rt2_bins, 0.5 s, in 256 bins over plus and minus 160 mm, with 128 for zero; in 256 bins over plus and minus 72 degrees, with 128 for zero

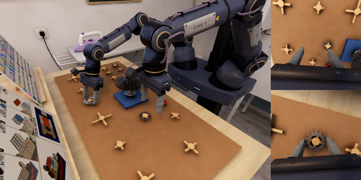R 735 -145 34, 27 10 -96, 34 -94 0, 59. L 605 154 152, 0 0 -100, 0 -100 0, 67. Base. Camera 879 460 482, -46 -68 -56, -83 56 0

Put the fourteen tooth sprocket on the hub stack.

0 105 138 169 128 127 130 141 128 128 128 128 128 128 100 128 128 128
